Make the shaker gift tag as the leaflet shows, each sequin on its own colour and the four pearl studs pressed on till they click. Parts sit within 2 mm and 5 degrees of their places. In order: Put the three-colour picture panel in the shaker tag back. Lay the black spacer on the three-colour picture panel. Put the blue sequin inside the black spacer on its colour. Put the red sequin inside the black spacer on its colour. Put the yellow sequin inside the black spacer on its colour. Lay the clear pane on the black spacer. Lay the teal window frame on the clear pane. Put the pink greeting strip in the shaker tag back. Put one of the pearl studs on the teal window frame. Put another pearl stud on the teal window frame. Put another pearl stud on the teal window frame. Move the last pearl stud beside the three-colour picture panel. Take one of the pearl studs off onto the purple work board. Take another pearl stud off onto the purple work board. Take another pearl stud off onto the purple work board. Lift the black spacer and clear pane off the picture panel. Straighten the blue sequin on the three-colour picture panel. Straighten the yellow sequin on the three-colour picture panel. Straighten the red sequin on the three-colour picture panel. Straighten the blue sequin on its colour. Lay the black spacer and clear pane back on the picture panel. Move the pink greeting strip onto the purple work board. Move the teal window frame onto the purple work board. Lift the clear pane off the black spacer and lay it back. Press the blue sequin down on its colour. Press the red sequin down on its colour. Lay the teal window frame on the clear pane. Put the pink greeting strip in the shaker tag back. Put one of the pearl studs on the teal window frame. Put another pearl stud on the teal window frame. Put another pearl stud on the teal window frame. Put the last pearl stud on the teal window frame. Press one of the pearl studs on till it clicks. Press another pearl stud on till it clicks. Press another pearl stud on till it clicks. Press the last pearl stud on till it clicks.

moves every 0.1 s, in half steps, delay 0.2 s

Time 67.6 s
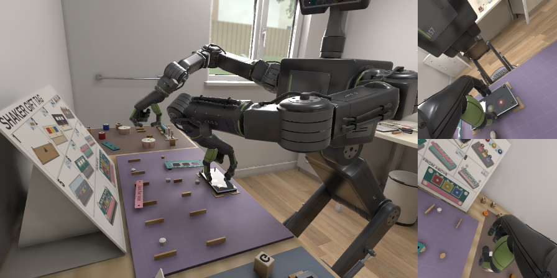C518 R445559463500600501404500473014t517526606i517568608m506543574r490540566l479539560e502493538 L509577408500600500409500458043t515481624i523424626m507422625r490457556l478458551e543523356

R501498499 L503500500500500500500t500508500i500493500m500495500r500501506l501502507
Lt500510500i500492500r500501504l500501504
Lt500510500r500500502
Lt500507500i500498500r500500502l500500502
Lt500502500
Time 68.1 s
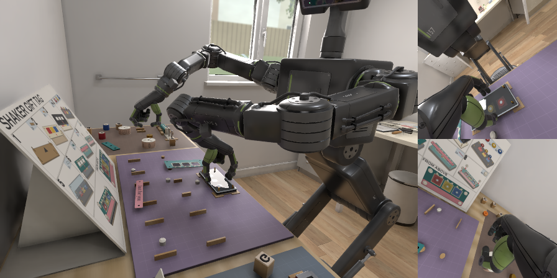C518 R445559463500600501404500473014t517526606i517568608m506543574r490540566l479539560e502493538 L509578408500600500409500458053t515486624i523418625m507418625r490459562l479460557e543523356

Lt500499500r500500502
L501494499t500498500r500500502
L501490499l501501501
L501484499
L504482499
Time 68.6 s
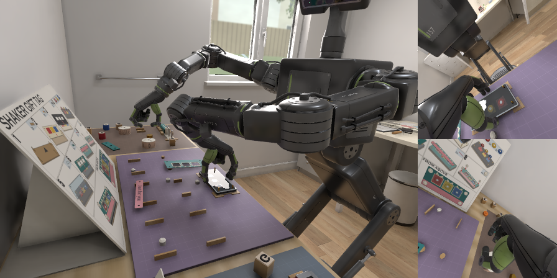C518 R445559463500600501404500473014t517526606i517568608m506543574r490540566l479539560e502493538 L509578408500600500409500458060t515491624i523416625m507417625r490459565l478460559e543523356

L504484499
L501486501500498500500t500495500i500504500m500504500
L496484507500490500500i500503500m499502500e499488501
L489482514499478501500i500504500m500503500e499488501
L478484528500460503500t500496500m500502500e497492503
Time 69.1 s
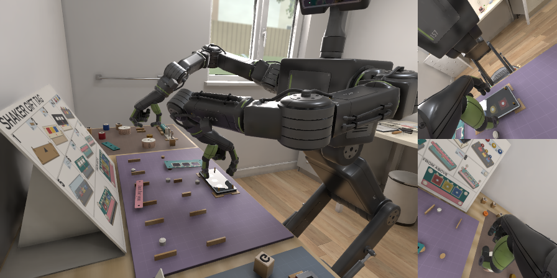C518 R445559463500600501404500473014t517526606i517568608m506543574r490540566l479539560e502493538 L509574408500600500409500458057t515490624i523417625m507417625r490459566l479461560e543522356

L468486541501442504500t500501500i501500500m500501500e500498500
L462490547500432506500t500501500i501500500e503502497
L459494550500426506500t500501500e503502497
L458498551503426506500e501496496
L458500551504426507500i499500500e504498493
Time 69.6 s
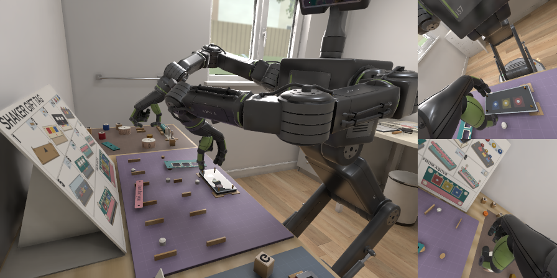C518 R445559463500600501404500473014t517526606i517568608m506543574r490540566l479539560e502493538 L502571416497600499434497425051t515486624i524420625m506420625r490459566l479461560e542520356

L461500551503426508500e501496496
L461496551503426508500e497490503
L461502551504428507500e493484510
L462504547506434508500e492474511
L473510536504450507500
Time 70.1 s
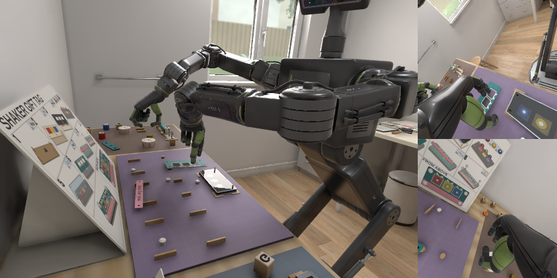C518 R445559463500600501404500473014t517526606i517568608m506543574r490540566l479539560e501492538 L490571430493600497497497400051t515486624i523420625m506420625r490459566l479461560e543518355

L486510523504468504500
L494506509
L500508500500496503500
L501506499
L503504500
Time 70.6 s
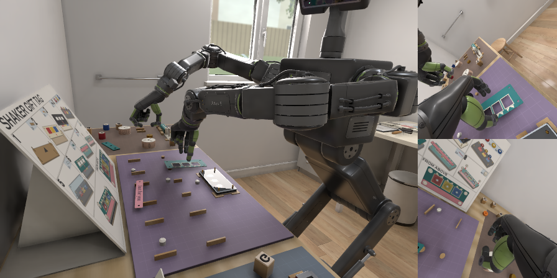C518 R445559463500600501404500473014t517526606i517568608m506543574r490540566l479539560e502493538 L483573438490599497535501406051t515486624i523420625m506420625r490459566l479461560e541514358

hold
hold
hold
L503506500
L503516500
L503520500
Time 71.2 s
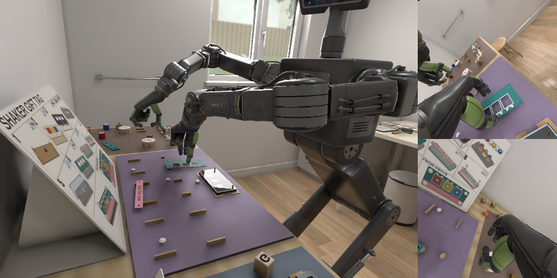C518 R445559463500600501404500473014t517526606i517568608m506543574r490540566l479539560e501493538 L483574438489599497535501406051t515486624i523420625m506420625r490459566l479461560e541515358

L501518499
L503514500
L503508500t500495500i500506500m500505500
Li500510500
Li500505500m500505500
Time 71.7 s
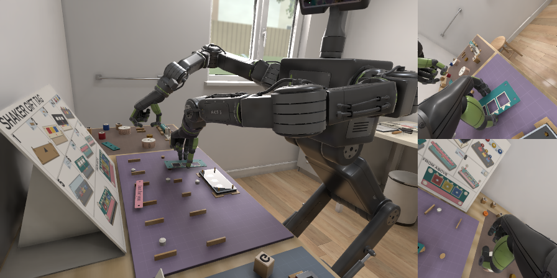C518 R445559463500600501404500473014t517526606i517568608m506543574r490540566l479539560e501493538 L483579438489599497535501406051t515486624i523420625m506420625r490459566l479461560e541518359

L503504497t500495500i500505500m500502500
Li501500500m500500499
Lt500495500
hold
Lt500495500
Lt500494500i500501500m500500501
hold
Lt500499500
Lt501494499i499504500m500503499r500500499l500500499
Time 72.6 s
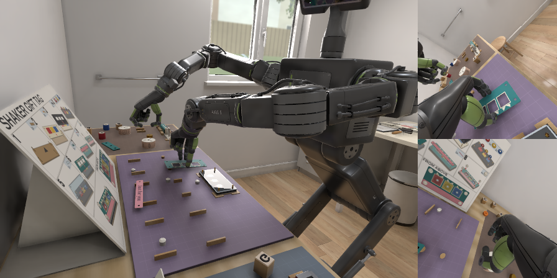C518 R445559463500600501404500473014t517526606i517568608m506543574r490540566l479539560e501493538 L483579438489599497536501407044t515481625i524424625m506422625r490459566l479461560e541518359

Lt501488497i499506499m500505498r500500497l500500497
Lt501484497i499508499m500507498l501500497
Lr500500497
Lr500500497l501499497
L503502497
Lr500500497l500500498
L504500499r500499497l500500498
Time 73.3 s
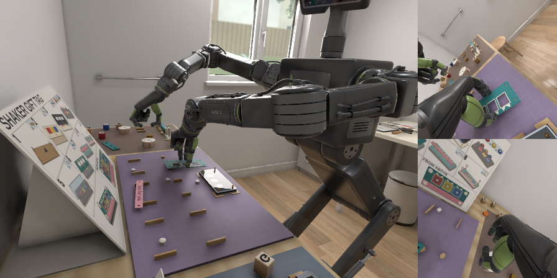C518 R445559463500600501404500473014t517526606i517568608m506543574r490540566l479539560e501493538 L483579439489599497536501407043t514481625i524424625m506422625r490460561l479460555e541518359

L504496499
L503494497
L501488499500500500500t502485497r500499498l500499498
L503482500
L503478500
L504476499500502500500t501491498i500506499m500506499r500499499l500499499
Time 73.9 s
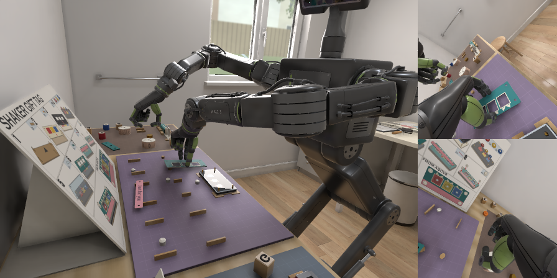C518 R445559463500600501404500473014t517526606i517568608m506543574r490540566l479539560e501493538 L483578438490599497536501407043t514481625i524425626m507422625r490459558l479460552e541517358

L508476491499510499500i500505499
L511482489499514499500t499510503i501497501m500500502r500502507l501502506
L507490493m500499502r500502507
hold
Li500499500r500500502l500500502
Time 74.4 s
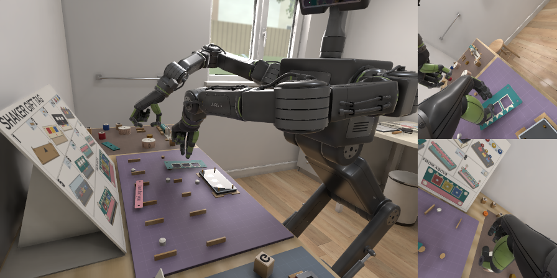C518 R445559463500600501404500473014t517526606i517568608m506543574r490540566l479539560e501493538 L484573437490599497530500405018t516465622i523435624m506431624r490458558l478459552e541516357

Lt500509500i500493500m500493500r500500502l500500502
L501500499500498500500t500511500i500490500m500490500r500500502
L500500497501496501500t500509500i500492500r500500502l500500502
L500502497503496500500
L500502497503496500500
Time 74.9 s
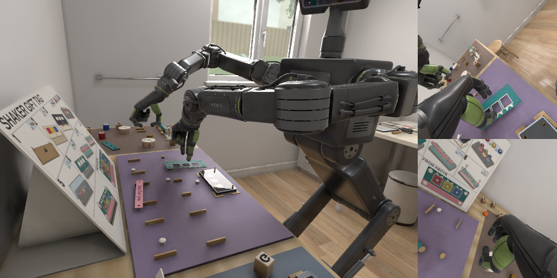C518 R445559463500600501404500473014t517526606i517568608m506543574r490540566l479539560e501493538 L484573437490599497530500405042t515482625i524424625m506424625r490460565l479461558e541516357

L499502499501496501500
L500502497500496500500
L501510499
L501516499
L503520500
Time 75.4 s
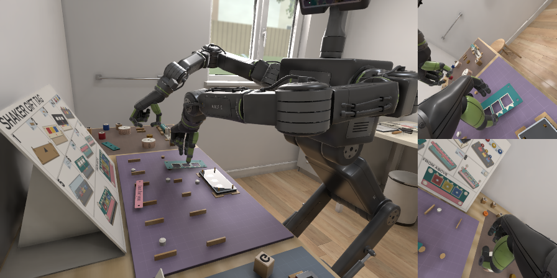C518 R445559463500600501404500473014t517526606i517568608m506543574r490540566l479539560e501493538 L483574437490599498533501406050t515486625i524421625m506420625r490460566l479461559e542516357

L503518500
L503512500
L501506499
hold
hold
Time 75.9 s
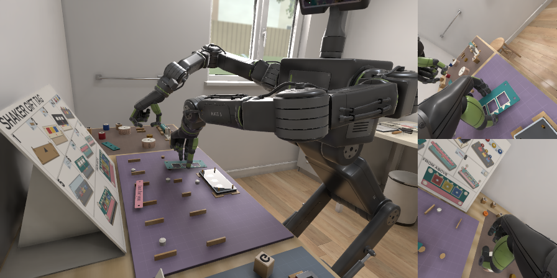C518 R445559463500600501404500473014t517526606i517568608m506543574r490540566l479539560e501493538 L483579437491600498534501406050t515486625i524421625m506421625r490460566l479461559e541519357

Lt500496500i500502500m500502500
Lt500493500i500505500m500505500
hold
Lt500495500i500501500m500505500
Lt500495500m500504501
Lm500504501
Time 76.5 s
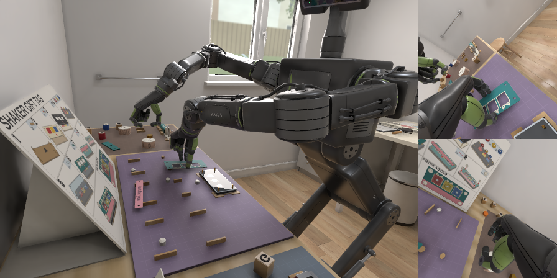C518 R445559463500600501404500473014t517526606i517568608m506543574r490540566l479539560e501493538 L483579437490600498534502406043t515482625i524423626m506424625r490460566l479461559e542519357

Lt500496499i499503500m500501500
Lt501490498i499506499m500503498r500500498l500499498
Lt501486497i499507499m500505498r500500497l501500497
Ll501499497
L503502500r500500497l501499498
Lr500500497l500500498
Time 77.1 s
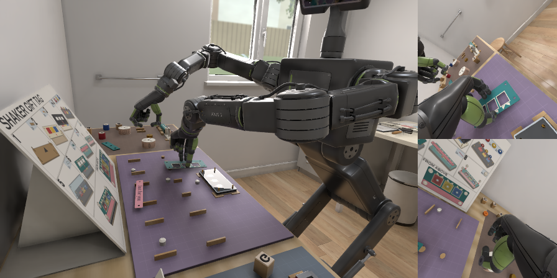C518 R445559463500600501404500473014t517526606i517568608m506543574r490540566l479539560e501493538 L483579436490600498534502406035t515478624i523426625m506430624r490460564l479460558e542519357

Lt501497499i500501500m500498500l500500498
Lt501500500i500499500m500497501r500499497l500500498
L503498500r500499499
L503494500t501500500
L501488501t500502500i500498500m500498500r499500501l500500501
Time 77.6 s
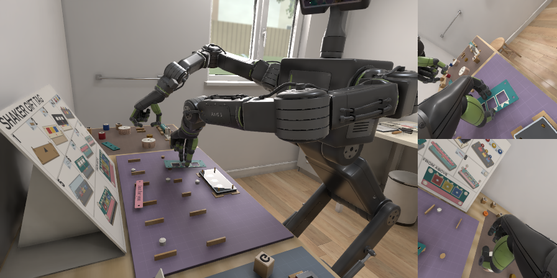C518 R445559463500600501404500473014t517526606i517568608m506543574r490540566l479539560e501493538 L483579436490600498534501406029t515473623i523428625m506430624r490459560l479460554e542519357

L500484506503502500500t500507501i501496501m500495501r499500503l500501503
L499486507503504500500t500511501i501494501m500493501r500500504l500501504
L499490504t500510501m500493501r500500504l500500503
Li500497500m500496500r500500502l500500502
Lt500503500r500500502l500500502
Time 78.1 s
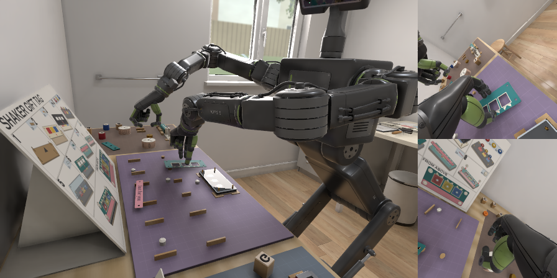C518 R445559463500600501404500473014t517526606i517568608m506543574r490540566l479539560e501493538 L483577438491600499532502405040t515479624i524423626m506425626r490459562l478461556e541519358

L503496500
Ll501500501
Lr500501501
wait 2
L503502500500502500500
L504508501499504501500
